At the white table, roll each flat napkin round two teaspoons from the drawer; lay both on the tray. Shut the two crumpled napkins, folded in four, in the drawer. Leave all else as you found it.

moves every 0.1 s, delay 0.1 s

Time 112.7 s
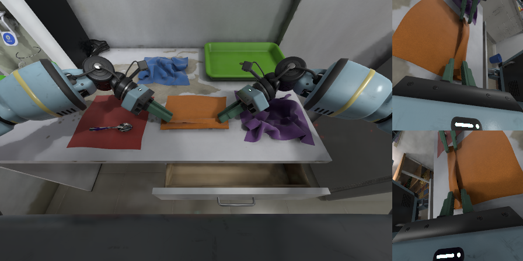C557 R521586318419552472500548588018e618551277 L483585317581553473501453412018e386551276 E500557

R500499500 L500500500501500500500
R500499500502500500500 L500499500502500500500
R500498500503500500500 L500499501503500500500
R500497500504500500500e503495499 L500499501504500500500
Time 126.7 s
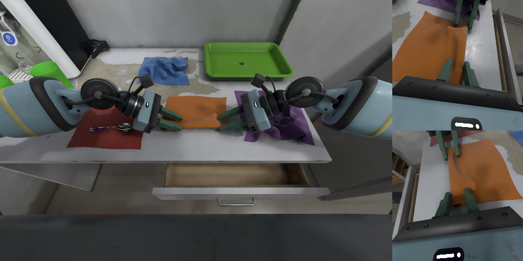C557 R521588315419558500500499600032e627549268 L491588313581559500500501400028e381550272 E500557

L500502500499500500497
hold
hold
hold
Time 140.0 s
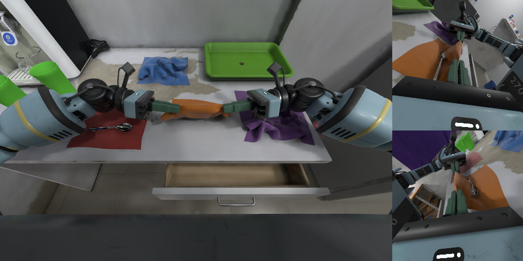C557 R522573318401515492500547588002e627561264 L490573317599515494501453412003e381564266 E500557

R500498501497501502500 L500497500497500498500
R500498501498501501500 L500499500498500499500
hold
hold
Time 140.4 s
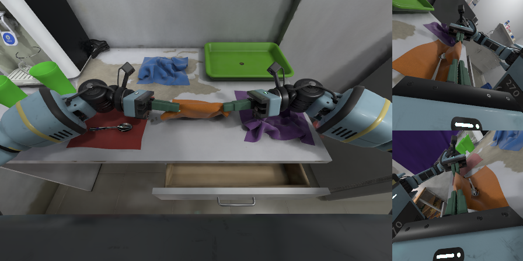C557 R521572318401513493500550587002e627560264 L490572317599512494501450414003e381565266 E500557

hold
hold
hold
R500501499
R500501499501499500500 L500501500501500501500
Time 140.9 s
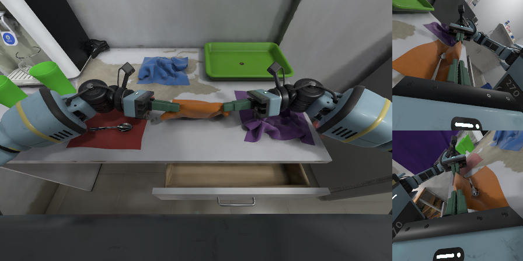C557 R521573318401513493500550587002e627560264 L490572317599512494501450413003e381565266 E500557

R500502499503499499500 L500501499502500502500
R500502499503499498500 L500502499503501502500
R500503498504499497500 L500503498505501503500
R500503498505499496500 L500503498505501503500e499493502
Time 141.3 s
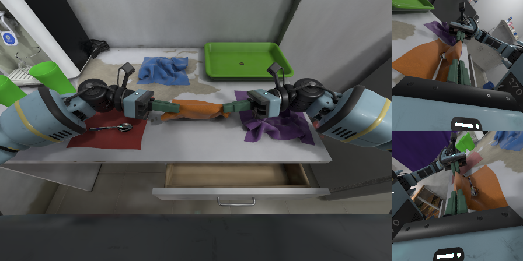C557 R521574317402516492500545589002e627560264 L490573316598516493502454411003e381564266 E500557

R500503498506499496500 L500503498505502503500
R500503498506498496500 L500504498506502504500
R500504497506498496500 L500505498506501504500
R500504497506498496500 L500504498506501504500
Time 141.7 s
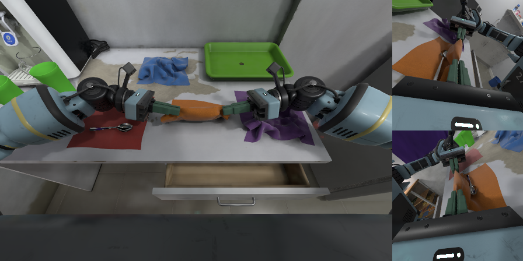C557 R521575316403523491500537593002e627558265 L490575316597522493502462407003e380561267 E500557

R500504498506499496500 L500504497506502504500
R500504498506499496500 L500503497506502504500
R500504498506498497500 L500504498506502504500
R500504497506498497500 L500504498506501504500
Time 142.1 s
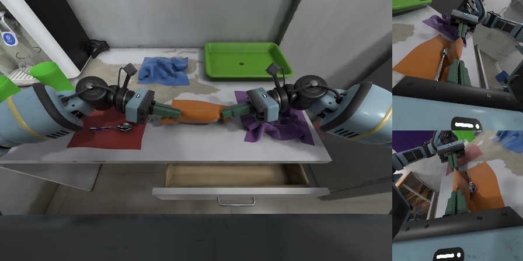C557 R521577315405529492500528596002e628557265 L490577315595529493501471404003e380560267 E500557

R500504497506498496500 L500504497506501504500
R500503498506499496500 L500504497506502504500
R500504498506499496500 L500504498506502504500
R500504498506499496500 L500503498506501504500
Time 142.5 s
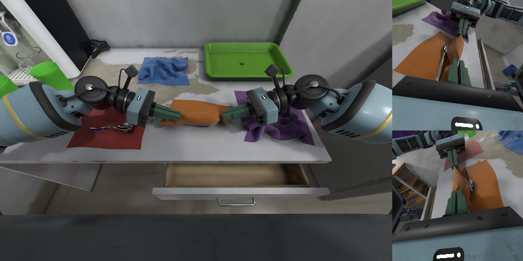C557 R521579314407535493500519598002e628556265 L491579313593535494501481402003e379558268 E500557

R500504498506499496500 L500503498506500504500
R500503497506500496500 L500504497506500504500
R500503497506500496500 L500504497506500505500
R500504497506500496500 L500503497506500505500
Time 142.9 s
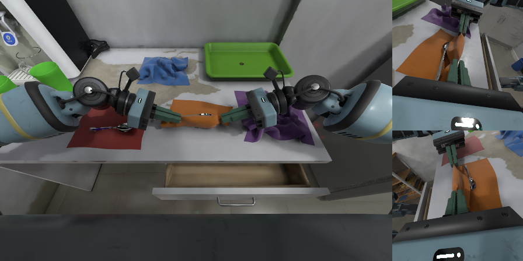C557 R521581313409541496500510599002e629554265 L491580312591542497502490401003e379555268 E500557

R500504497506500496500 L500503498506500504500
R500504498506500495500 L500504498505501504500
R500503498506500495500 L500504498505500504500
R500503498506500496500 L500503497506500504500
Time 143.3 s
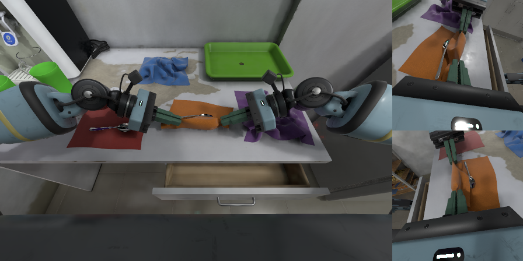C557 R521582312412548500500501600002e630552264 L491582311588548501502499400003e378553268 E500557

R500503497506500496500 L500503497506500505500
R500504497506500496500 L500503498506500505500
R500504497506500496500 L500504498506500504500e500492502
R500504498506500496500e502492501 L500503497506500504500e499490501
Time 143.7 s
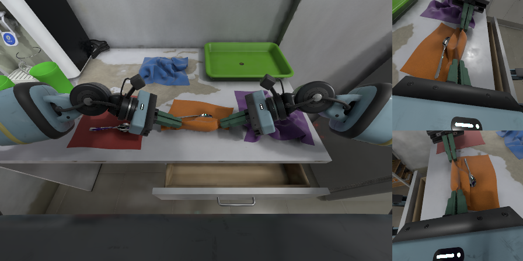C557 R521584311415553505500492600002e631550264 L491584310585553506502508400003e377550268 E500557

R500503498506500496500 L500504497506500505500
R500503498506500496500 L500504498506500504500
R500504498507500497500 L500504498506500503500
R500504498507500498500 L500503498506500502500
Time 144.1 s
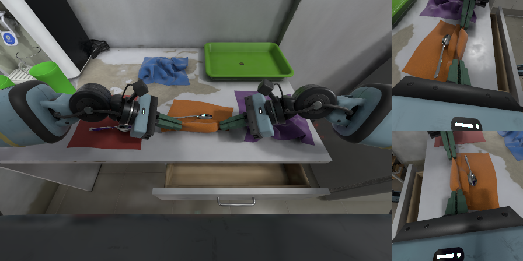C557 R521585310418557510500482598002e631547264 L491585309581557511501518402003e377547268 E500557

R500503498507500499500 L500502498507500501500
R500502498506500500500 L500503498507500500500
R500502498505500500500 L500502498505500500500
R500501499505500500500 L500501499504500500500
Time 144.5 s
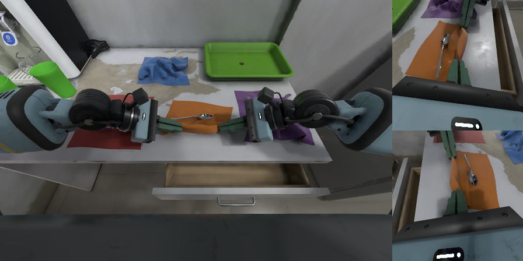C557 R521587309419556515499473596002e632547263 L491586308581556517501527404003e376547267 E500557

R500501500504500500500 L500501499503500500500
R500501499 L500501499502500500500
hold
L500501500
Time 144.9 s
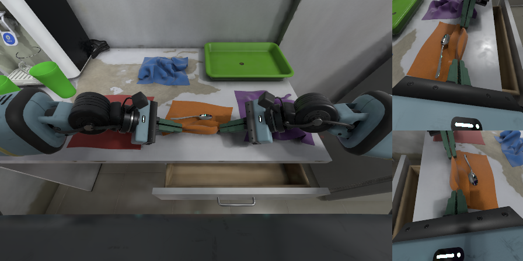C557 R521587309419556517499470595002e633547262 L491586308581556519501531405004e376548267 E500557

hold
hold
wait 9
R500500500501500500518 L500501500500500501516
hold
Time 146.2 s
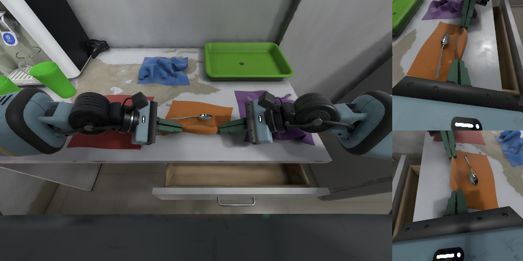C557 R521587309419556517499469595002e633547262 L491586308581556519501531405004e376548267 E500557

R500500500500500500500
hold
R500500501500500500514 L500499500500500499514
hold
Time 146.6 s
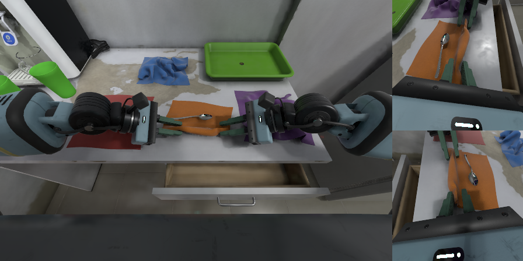C557 R521587309419556517499469595027e633547262 L491587308581556519501531405026e376548267 E500557

hold
hold
R501500499499500500500 L500500500499500501500
R501499499497500500500 L500498500498501501500
R501497500497500500500 L499497500497501500500
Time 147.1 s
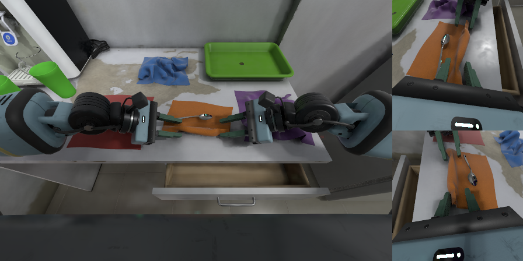C557 R521587309419556517499470595034e633547262 L491586308581556518501529404034e376547267 E500557

R501495500496500500500 L498496500496500500500
R502494500495500500500 L498495500495500500500
R502494501495500499500 L498494501494500500500
R503494502494500499500 L497494501494500500500
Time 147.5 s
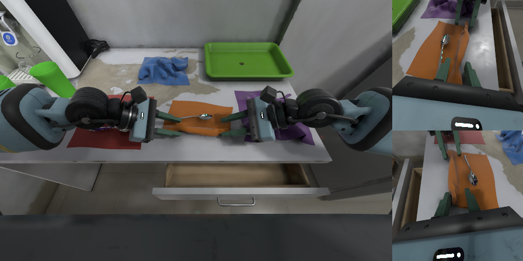C557 R522584309419557513499477597034e633546262 L490584308581557514500523403034e376546267 E500557

R504494502494500500500 L496493502494500500500
R505494502494500500500 L496493503494500500500
R505495503494500500500 L496494503494500500500
R504494503494500500500 L496494503494500500500
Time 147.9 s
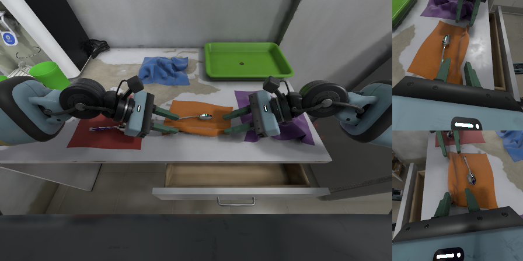C557 R524582310419558508499486599034e632545263 L488581309581559508500514401034e376546267 E500557

R504494503494500500500 L496494502494500500500
R504494503494500500500 L496494502494500500500e500495501
R504495502495500500500 L496495502495500500500
R503496502496500500500 L497496502496500500500
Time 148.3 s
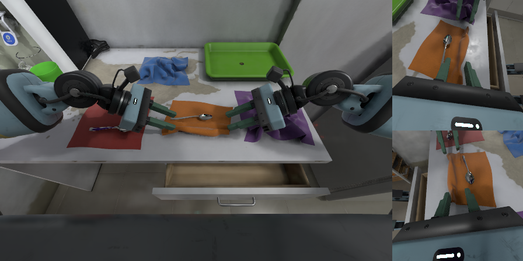C557 R526579311419559503499495600034e632545263 L486579310581559503500505400034e376544268 E500557

R502497501497500500500 L498497501497500500500
R502498501498500500500 L498498501498500500500
R501499501
hold
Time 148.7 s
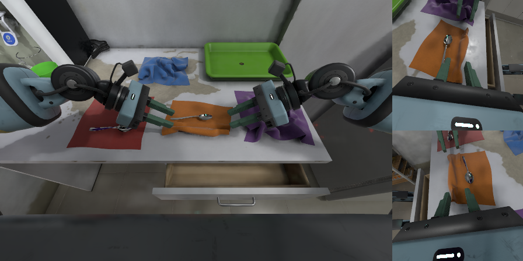C557 R527578312419559500499499600034e632545264 L485578310581559501500501400034e376544268 E500557

hold
L500500500500500500490
L499500501
L498502503
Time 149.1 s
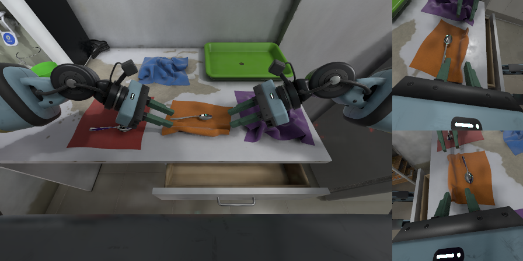C557 R527578312419559500499499600034e632545264 L485578311581559501500501400024e376544268 E500557

L496504505501500501500
L494505506
L492506508502500502500
L492508510502500502500
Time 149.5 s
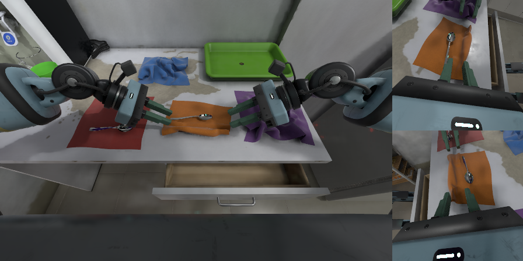C557 R527578312419559500499499600034e632545264 L483580313580561502500502400024e376545268 E500557

L493510508502500501500
L495511506
L497511503501500501500
L499510501
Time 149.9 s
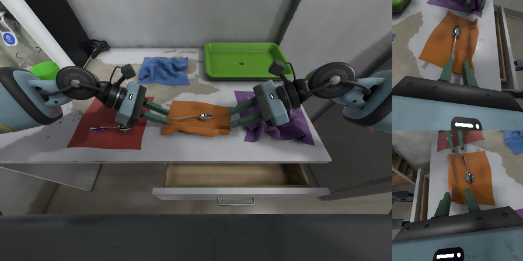C557 R527578312419559500499499600034e632545264 L480584316579561503500505400024e376547267 E500557

L500508500
L500505500
L500502500
hold
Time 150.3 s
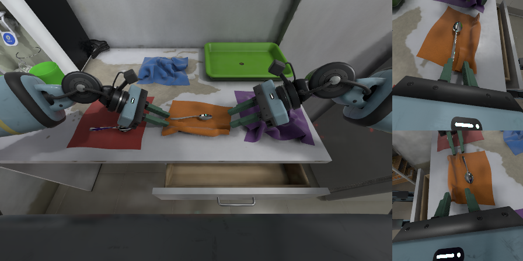C557 R527578312419559500499499600034e632545264 L480587316579562503500505400024e376548267 E500557

L500500500
hold
hold
hold
L500501500
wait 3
L500500500500500500494
L500500499
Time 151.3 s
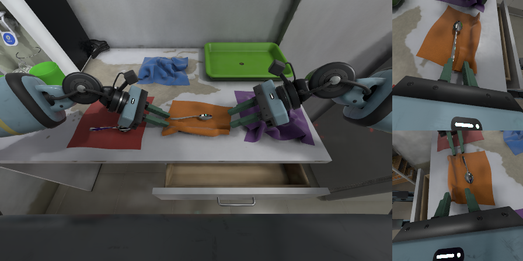C557 R527578312419559500499499600034e632545264 L480587316579562503500505400024e376548267 E500557

L500500498500500500493
L500501497
L500501497500500500494
L500500497500500500494
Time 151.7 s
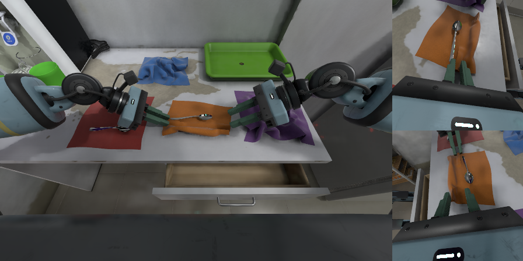C557 R527578312419559500499499600034e632545264 L480587315579562503500505400005e376548267 E500557

L500500497500500500495
L500500497
L500501497
hold
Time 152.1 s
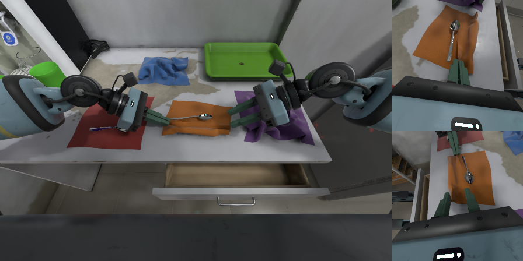C557 R527578312419559500499499600034e632545264 L480587314579562503500505400002e375548266 E500557

hold
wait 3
L500498499
L500496498
L500493498501499500500
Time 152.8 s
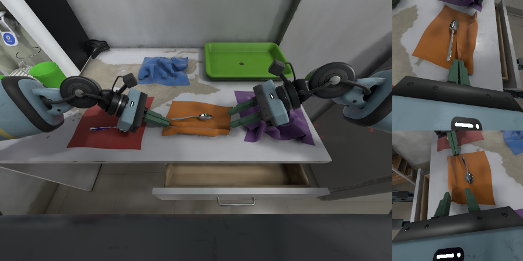C557 R527578312419559500499499600034e632545264 L480587313579562503500505400002e375547266 E500557

L500491497
L500490495503500499500
L500491494504500499500
L500492495504500500500
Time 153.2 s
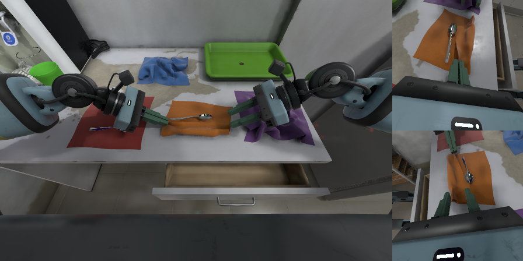C557 R527578312419559500499499600034e632545264 L480583312579561506501508400002e373546264 E500557

L500492495504500500500
L500494496503500500500
L500496498502500500500
hold
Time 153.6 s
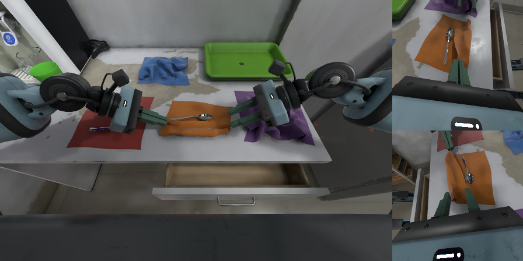C557 R527578312419559500499499600034e632545264 L480580310579561509501513401002e372544263 E500557

hold
hold
L500500498
L500498497501500500500
L500496495503500500500
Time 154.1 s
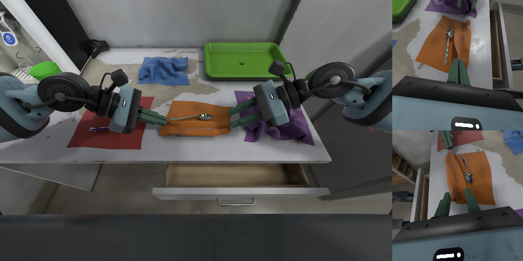C557 R527578312419559500499499600034e632545264 L480580309579561509501514401002e372544262 E500557

L500495493503501500500
L500495490504501500500
L500494489504500500500
L500496488504500500500
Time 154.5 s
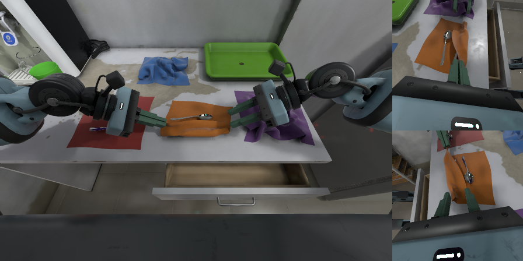C557 R527578312419559500499499600034e632545264 L480578305579560512500519402002e370543259 E500557

L500499487504500500500
L500501488503500500500
L500501490502500500500
L500501493502501500500
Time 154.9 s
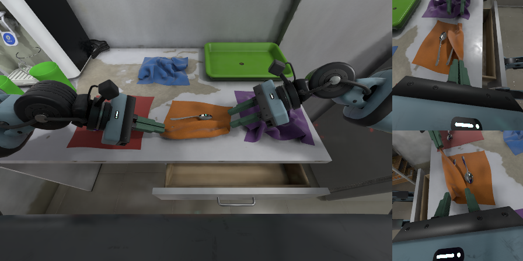C557 R527578312419559500499499600034e632545264 L480577300579560515501524403002e368543257 E500557

L499501496
hold
hold
hold
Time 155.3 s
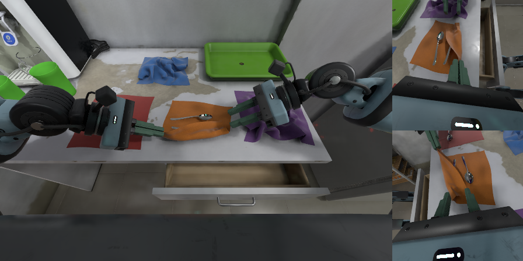C557 R527578312419559500499499600034e632545264 L480578299579559516500526403002e367543256 E500557

R499500501499500499490
R498501502
R497503503500500499500
R495505504500500499500
R493505506500500498500
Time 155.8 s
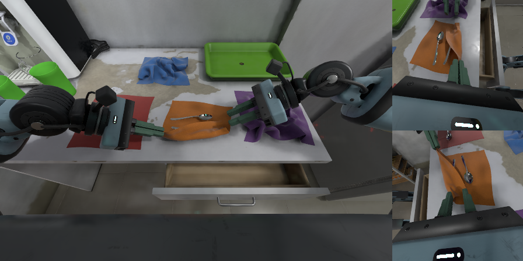C557 R526579313420560500499500600024e630545266 L480578299579559516500526403002e367543256 E500557

R492506507500500497500
R492507507500500497500
R492507507499501497500
R493508506
